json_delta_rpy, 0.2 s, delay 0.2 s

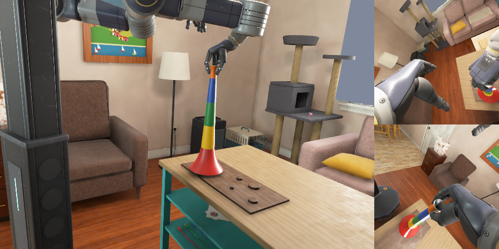R 534 -165 1206, -15 4 -99, -6 100 5, 18, tips 15 29 124, 23 62 125, 5 63 125, -10 43 56, -22 42 51. L 564 -42 1380, 0 0 -100, -100 0 0, 96, tips 15 12 123, 21 -106 124, 4 -106 125, -13 -107 122, -28 -104 102. Camera -451 -765 1272, 78 57 -25, 60 -80 6

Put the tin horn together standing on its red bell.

{"right": {"position": {"x": -0.9, "y": -0.6, "z": -3.9}, "rotation": {"roll": 0.1, "pitch": -0.3, "yaw": 0.0}, "grip": 0.05, "thumb": {"thumb_x": -2.0, "thumb_y": -21.0, "thumb_z": 6.0}, "index": {"index_x": 1.2, "index_y": 11.1, "index_z": 3.1}, "middle": {"middle_x": 0.0, "middle_y": 11.1, "middle_z": 4.1}}}
